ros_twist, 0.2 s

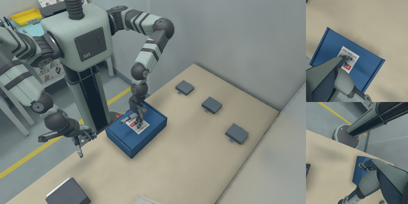R 442 -275 983, 53 -7 -85, -63 64 -44, 81, tips 13 -16 100, 17 91 103, 3 95 102, -11 96 99. L 458 -78 939, -6 -80 -60, -6 -60 80, 81, tips 13 31 89, 18 -110 90, 10 -117 85, -10 -111 88. Base. Camera 890 -357 1710, -46 46 -76, 69 72 2

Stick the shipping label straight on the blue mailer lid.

right_twist: {linear: {x: 0.000, y: 0.000, z: 0.000}, angular: {x: 0.00, y: 0.00, z: 0.00}}
right_gripper: {position: 0.080}
right_thumb: {thumb_x: 0.000, thumb_y: 0.000, thumb_z: 0.000}
right_index: {index_x: 0.000, index_y: 0.000, index_z: 0.000}
right_middle: {middle_x: 0.000, middle_y: 0.000, middle_z: 0.000}
right_ring: {ring_x: 0.000, ring_y: 0.000, ring_z: 0.000}
left_twist: {linear: {x: -0.097, y: -0.004, z: 0.000}, angular: {x: 0.00, y: 0.00, z: 0.00}}
left_gripper: {position: 0.081}
left_thumb: {thumb_x: 0.000, thumb_y: 0.000, thumb_z: 0.000}
left_index: {index_x: 0.000, index_y: 0.000, index_z: 0.000}
left_middle: {middle_x: -0.008, middle_y: 0.016, middle_z: 0.016}
left_ring: {ring_x: 0.000, ring_y: 0.000, ring_z: 0.000}
cmd_vel: {linear: {x: 0.000, y: 0.000}, angular: {z: 0.00}}
